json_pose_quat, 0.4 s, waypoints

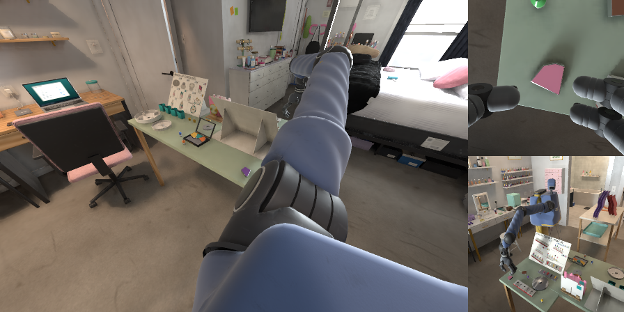R 129 -1236 868, 0 -5 -100, 100 -3 0, 50, tips 0 -37 160, 15 35 162, -15 36 162. Base. Head -66 39. Camera 87 -90 1375, 32 -70 -64, -91 -41 0
{"arm": {"position": [0.129, -1.236, 0.868], "rotation": [0.016, 0.719, 0.694, -0.017], "gripper": 0.050, "thumb": [0.000, -0.037, 0.160], "index": [0.015, 0.035, 0.162], "middle": [-0.015, 0.036, 0.162]}, "base": [0.000, 0.000, 0.000], "head": [-1.150, 0.681]}

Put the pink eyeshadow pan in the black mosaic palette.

{"arm": {"position": [0.125, -1.253, 0.855], "rotation": [-0.003, 0.741, 0.672, -0.003]}}
